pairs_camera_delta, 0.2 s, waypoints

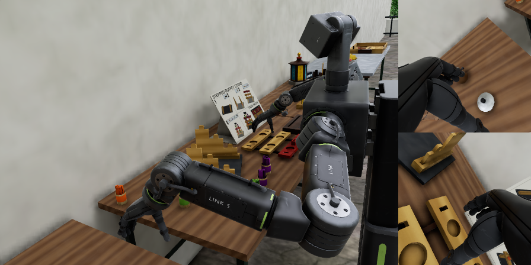R 326 -10 1679, 1 88 47, -99 -6 15, 80, tips 12 -7 104, 18 85 105, 4 86 105, -11 86 102, -23 85 87. L -117 230 756, 9 93 36, 90 8 -43, 81, tips 13 10 103, 18 -89 104, 3 -90 105, -11 -90 102, -24 -88 86. Base. Camera 728, -9 -93 -36

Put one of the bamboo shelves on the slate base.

R: position x=+32 y=+3 z=+13 rotation rx=-2.5 ry=+11.5 rz=+3.0 grip=-1 thumb thumb_x=+0 thumb_y=-1 thumb_z=+0 index index_x=+0 index_y=+0 index_z=+0 middle middle_x=+0 middle_y=+0 middle_z=+0 ring ring_x=+0 ring_y=+0 ring_z=+0 little little_x=+0 little_y=+0 little_z=+0 | L: position x=+0 y=+0 z=+0 rotation rx=+0.0 ry=+0.0 rz=+0.1
